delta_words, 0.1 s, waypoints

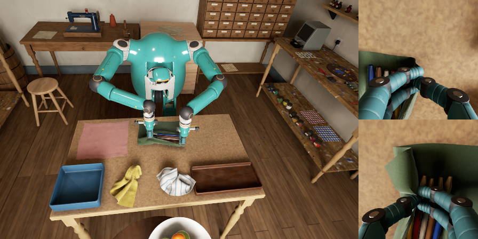R -110 959 849, 0 100 0, -13 0 99, 0, tips 0 -5 142, 12 7 145, -12 5 145. L 83 947 800, -1 100 -1, 4 -1 -100, 0, tips 0 -2 141, 12 0 144, -12 0 144. Base. Camera 1000, 5 69 72, 100 -7 0

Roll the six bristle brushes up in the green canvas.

R down 1 tipaway 0t500513493i500489495m500489495 L right 6 up 5 away 18 cw 1t500490494i500509495m500510495 B499500500
